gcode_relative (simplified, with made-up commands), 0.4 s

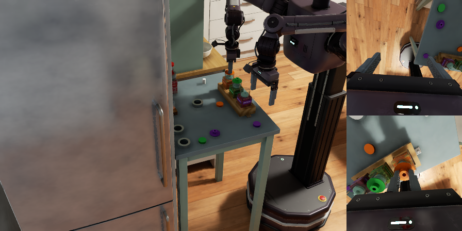R 324 -265 1010, 0 1 -100, -50 -86 -1, 21. L 488 216 1195, 0 0 -100, 0 -100 0, 110. Base. Camera 1314 1222 2058, -32 -73 -60, -91 42 -3

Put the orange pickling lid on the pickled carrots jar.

T1 G91 G1 X0.0 Y0.0 Z0.0 A0.1 B0.1 C0.0 S36.5
